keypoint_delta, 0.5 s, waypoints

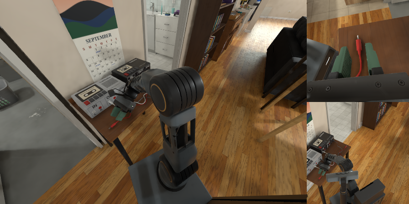R -187 443 311, -52 54 -67, -79 -1 61, 30. Base. Camera 489, 0 73 68, 100 0 0

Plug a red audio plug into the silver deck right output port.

R483520476501501501501502501
